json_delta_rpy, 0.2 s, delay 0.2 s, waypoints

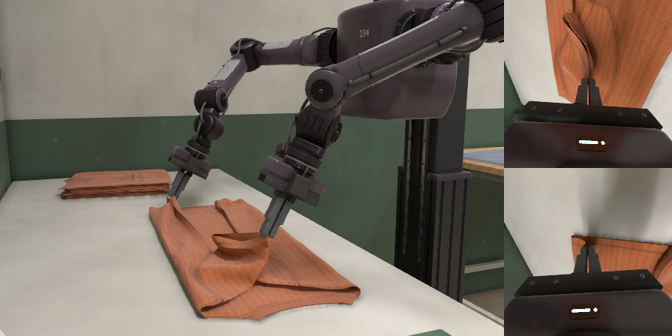R 546 -255 51, 49 0 -87, -87 0 -49, 4. L 473 260 86, 45 -3 -89, -89 5 -45, 3. Base. Camera 792 1048 341, -34 -93 -16, -94 34 0

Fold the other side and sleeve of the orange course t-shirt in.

{"right": {"position": {"x": -10.4, "y": 0.5, "z": -9.0}, "rotation": {"roll": 0.2, "pitch": -5.0, "yaw": 0.0}, "grip": 0.05}, "left": {"position": {"x": -27.0, "y": -0.6, "z": -23.4}, "rotation": {"roll": -0.4, "pitch": -3.9, "yaw": -0.9}, "grip": 0.04}, "base": {"forward": -0.1, "left": 0.0, "turn_left": 0.0}}
